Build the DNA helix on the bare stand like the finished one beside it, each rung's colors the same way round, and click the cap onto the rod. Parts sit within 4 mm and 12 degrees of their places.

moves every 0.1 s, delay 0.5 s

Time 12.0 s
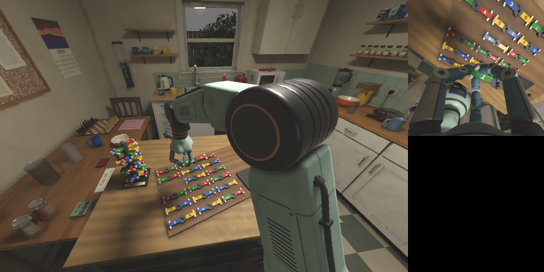C535 R483606360499600501590500543013t500485644i513507644m487507644e528520288 E475535

R563498500
R563500501
R561501501
R557501500
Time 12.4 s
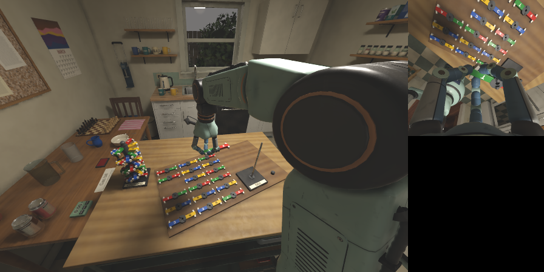C535 R508593360499600500590501543013t500485644i513507644m487507644e538515279 E475535

R549501500
R534501501
R518501501
R507500500
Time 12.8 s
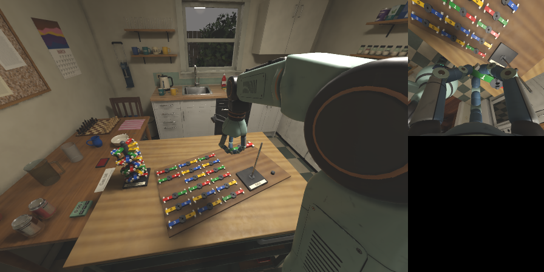C535 R535593360499600500591501542013t500485644i513507644m487507644e542514275 E475535

Ri473487481m527488481
R500500500
hold
R500500501
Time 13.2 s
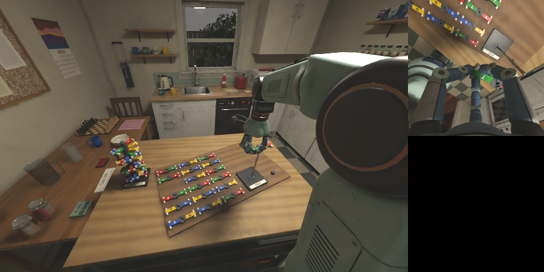C535 R550593361499600500591501542013t500485644i513507644m487507644e544514275 E475535

R501500503
R503500507
R507500516
R511500524
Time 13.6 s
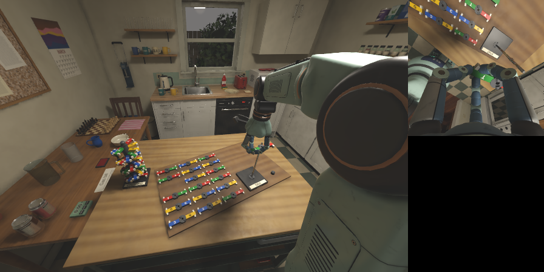C535 R550593360500600500591500542013t500485644i513507644m487507644e544514275 E475535

R513500527500499500500
R512500526
R508500518t500517491i473488480
R504500510
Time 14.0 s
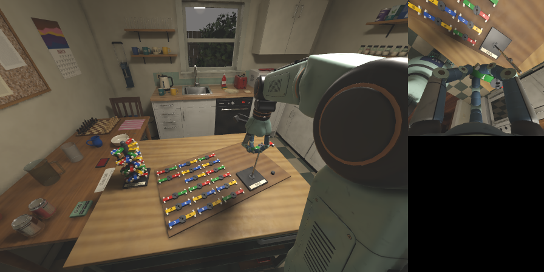C535 R552593364500600500591500542013t500485644i513507644m487507644e545515278 E475535

R502499504
R500500501
hold
R500500500
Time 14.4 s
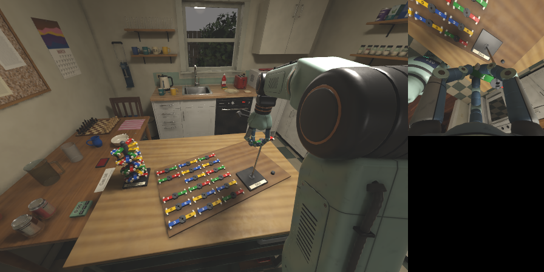C535 R557593374500600500590501543013t500485644i513507644m487507644e546518288 E475535

hold
hold
hold
hold
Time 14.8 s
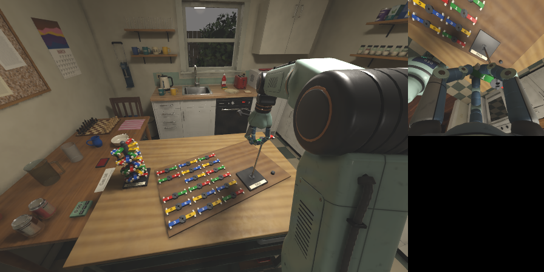C535 R557593375500600500590500543013t500485644i513507644m487507644e547518289 E475535

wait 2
R500501500t500516491i472488480m528488481
R500505500
R500510499
R500513499
R500512500
R500509500
R500505500
R500502500
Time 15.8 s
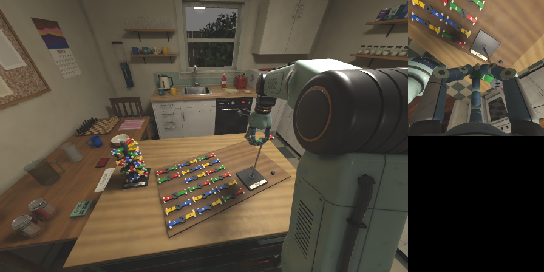C535 R557595375500600500590500543013t500485644i513507644m487507644e547518289 E475535

hold
Ri472488479m528488480
hold
R500501500
